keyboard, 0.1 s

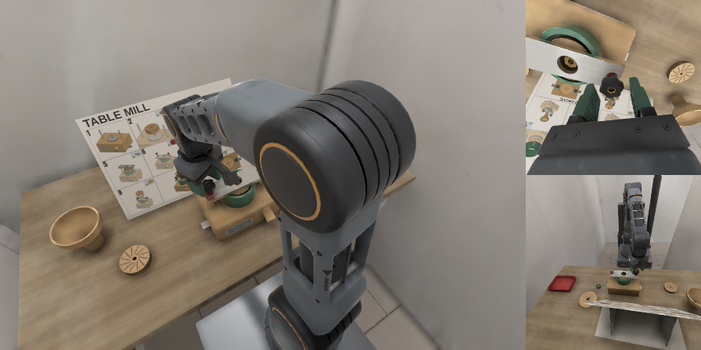R -138 481 387, 0 100 1, -51 1 -86, 48. Base. Camera 662, 0 76 65, 100 0 0

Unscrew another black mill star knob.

> f6
